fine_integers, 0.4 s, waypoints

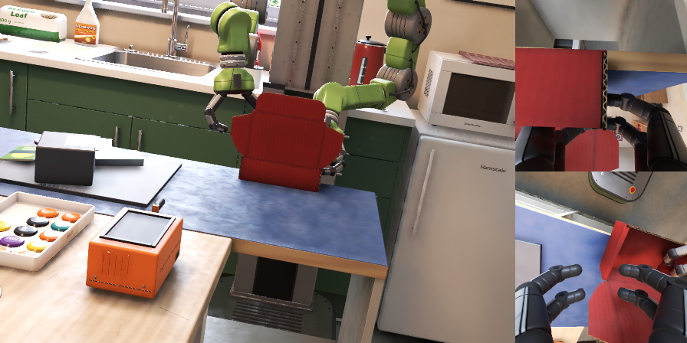R 466 -132 101, 14 20 -97, -36 92 14, 47, tips 18 -32 133, 18 30 130, -18 30 130, -18 -30 130. L 454 78 43, 85 2 -53, -2 100 0, 5, tips 19 9 129, 18 -12 129, -18 -6 130, -18 4 130. Base. Camera 1889 55 452, -95 -8 -29, -13 98 14
46553,-13208,10093,-5185,29116,2609,4665,1844,-3216,13298,1842,3049,13033,-1842,3040,13028,-1842,-3040,13013,45353,7762,4281,-289,21244,93,470,1884,880,12861,1842,-1190,12879,-1842,-571,12982,-1842,389,12965,0,0,0

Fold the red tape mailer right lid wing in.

49736,-13590,10949,-8943,28306,3450,4797,1844,-3127,13059,1842,3256,13079,-1842,3255,13077,-1842,-3253,13063,45403,7944,2987,-317,21301,150,0,1863,-787,11660,1842,1451,10991,-1842,2152,10739,-1842,-2241,10586,11,2,0
